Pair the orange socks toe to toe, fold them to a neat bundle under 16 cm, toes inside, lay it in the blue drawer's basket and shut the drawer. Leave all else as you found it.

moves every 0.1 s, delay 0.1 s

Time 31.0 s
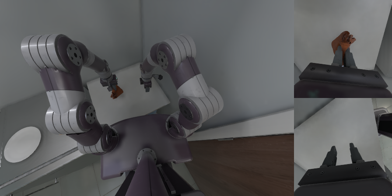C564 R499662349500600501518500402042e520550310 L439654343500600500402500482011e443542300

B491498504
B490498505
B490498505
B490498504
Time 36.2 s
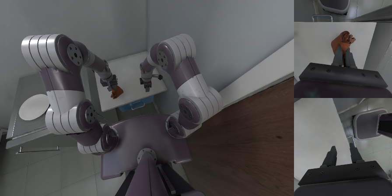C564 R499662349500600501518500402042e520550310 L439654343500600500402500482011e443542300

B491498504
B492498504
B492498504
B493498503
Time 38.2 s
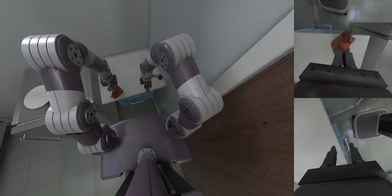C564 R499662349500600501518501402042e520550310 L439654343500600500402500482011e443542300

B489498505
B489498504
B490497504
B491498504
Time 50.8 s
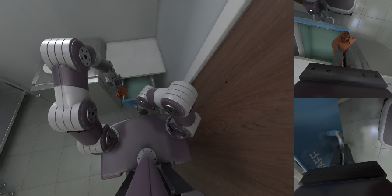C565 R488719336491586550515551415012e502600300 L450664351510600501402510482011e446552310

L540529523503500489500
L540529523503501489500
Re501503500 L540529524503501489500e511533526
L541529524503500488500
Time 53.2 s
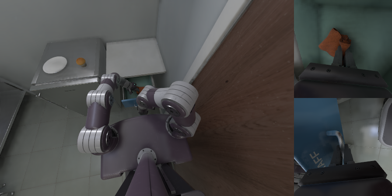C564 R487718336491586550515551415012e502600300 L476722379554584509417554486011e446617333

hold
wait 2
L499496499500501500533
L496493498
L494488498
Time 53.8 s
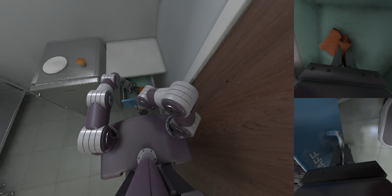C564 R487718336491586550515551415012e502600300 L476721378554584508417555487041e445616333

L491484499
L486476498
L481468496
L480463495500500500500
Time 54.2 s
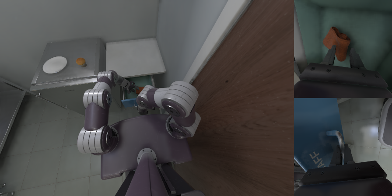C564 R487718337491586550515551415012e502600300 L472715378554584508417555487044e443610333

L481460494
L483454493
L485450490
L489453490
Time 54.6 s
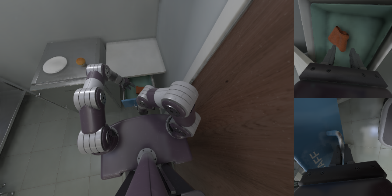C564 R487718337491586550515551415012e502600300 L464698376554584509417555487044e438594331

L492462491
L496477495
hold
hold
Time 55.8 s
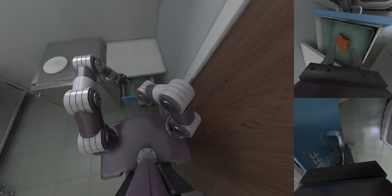C564 R486718349492587549515550415012e501600311 L460683372554584509417555487044e435579327

R494501549
R493501549
R493501549
R493500550
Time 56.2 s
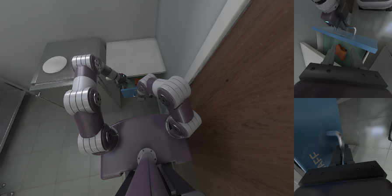C564 R483718366492587549515549414012e502602320 L460682373554584509417554487044e435579327

R493500548
R494500543
R494500536
R496500529
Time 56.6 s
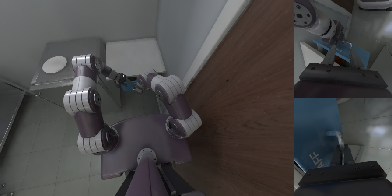C564 R480718384493587548515549414012e501605330 L460682372554584509417554487044e435579326

R497500523
R498500517
R498500513
R498500511
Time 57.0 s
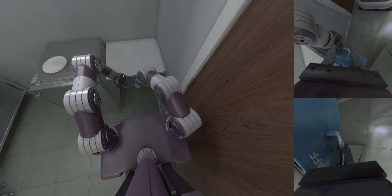C564 R479718394493587549515549414012e501607336 L460682372554584509417554487044e435579326

R499500510
R499500509
R499500508
R499500507
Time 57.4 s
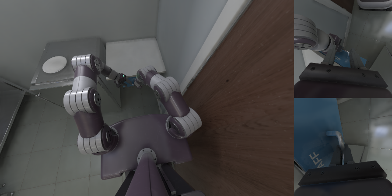C564 R479718396493587549515549414012e501607337 L460682372554584508417554487044e435579326

hold
hold
hold
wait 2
R499500506501502502518
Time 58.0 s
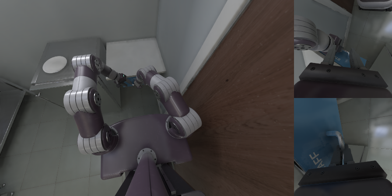C564 R479718397493587548515549414012e500607338 L460682373554584508417555487044e435579327

R500500502
R500500497
R500499500500500500500
hold
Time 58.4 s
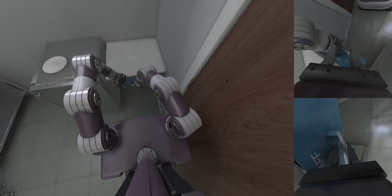C564 R478718397492587549514550414029e501607337 L460682372554584508417554487044e435579326

hold
hold
hold
R501497497
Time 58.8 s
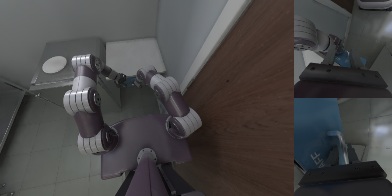C564 R479718396492587549514549414029e501607337 L460682372554584508417554487044e435578326

R502494492501501501500
R502487487
R503480484
R505475479
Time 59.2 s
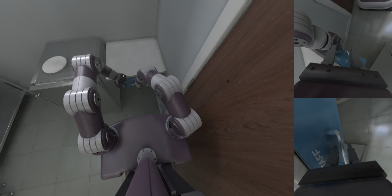C565 R479713392492586550513550415030e502602333 L460682372554584508417555487044e435578326

R506474472
R507473465
R507473463
R507477467
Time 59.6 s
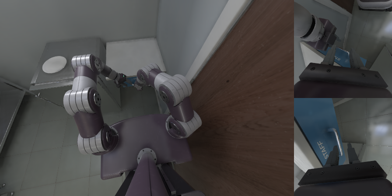C565 R481703381492586550513551415030e503593326 L460682372554584508417555487044e435578326

R506483473
R504490484
hold
hold
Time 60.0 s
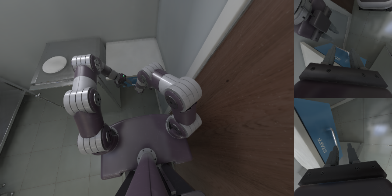C564 R482697373492586550513551415030e505584319 L460682372554584508417555487044e435579326

hold
hold
hold
hold
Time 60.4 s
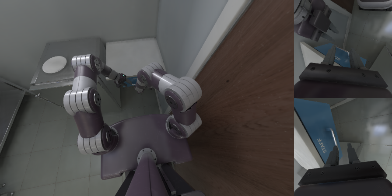C565 R482697372492586550513550415030e505584319 L460682372554584508417554487044e435578326

hold
hold
hold
hold
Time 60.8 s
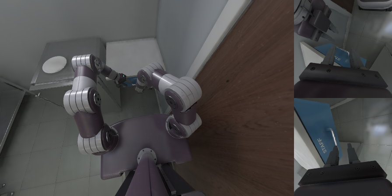C565 R482697373492586550513550415030e505584319 L460682372554584508417554487044e435578326

done
